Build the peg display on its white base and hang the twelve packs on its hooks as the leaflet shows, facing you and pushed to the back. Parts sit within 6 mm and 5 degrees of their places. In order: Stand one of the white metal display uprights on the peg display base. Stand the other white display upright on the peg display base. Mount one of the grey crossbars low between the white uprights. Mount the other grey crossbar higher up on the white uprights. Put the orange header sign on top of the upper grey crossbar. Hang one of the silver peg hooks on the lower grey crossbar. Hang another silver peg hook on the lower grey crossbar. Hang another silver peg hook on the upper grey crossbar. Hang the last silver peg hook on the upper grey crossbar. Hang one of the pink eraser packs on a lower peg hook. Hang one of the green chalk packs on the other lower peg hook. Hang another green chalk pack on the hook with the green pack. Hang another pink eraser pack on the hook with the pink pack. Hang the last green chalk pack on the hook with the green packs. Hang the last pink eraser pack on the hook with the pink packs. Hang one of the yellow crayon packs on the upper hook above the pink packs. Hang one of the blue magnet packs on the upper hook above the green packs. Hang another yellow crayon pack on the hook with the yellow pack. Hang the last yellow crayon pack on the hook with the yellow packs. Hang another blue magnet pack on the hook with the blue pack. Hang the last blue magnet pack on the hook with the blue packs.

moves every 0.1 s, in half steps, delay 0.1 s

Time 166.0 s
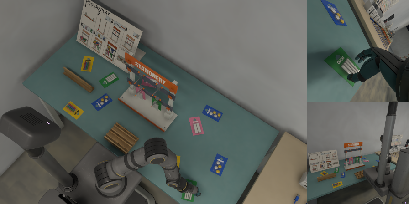C564 R562914321498600492597500477048t512509605i520570605m505569605e514795340

Rt500505500i500495500m500495500
Rt500504500i500495500m500495500
Rt500499500i499500500m500500501
Rt501504500i500499500m500499500
Rt501510499i500497500m500497499
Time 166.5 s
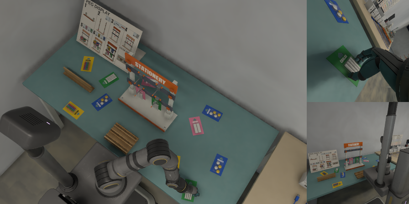C564 R562918321498600492597500477037t512514605i520563605m505563605e515797339

Rt501513498i500495499m500495498
R500492500i499494499m500495498
R500478500t501513497i499492499m500492498
R500456507502506496500
R497436521507516486500
